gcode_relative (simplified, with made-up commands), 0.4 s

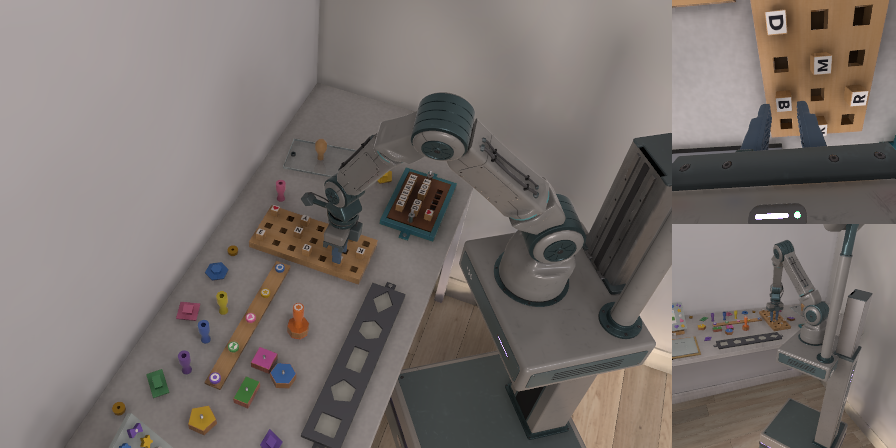R 439 -211 65, 0 0 -100, -58 -82 1, 28. Base. Camera 772 821 1413, -19 -63 -75, -97 24 5

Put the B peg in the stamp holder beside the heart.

G91 G1 X-0.8 Y0.4 Z-9.1 A0.0 B0.0 C0.3 S27.6
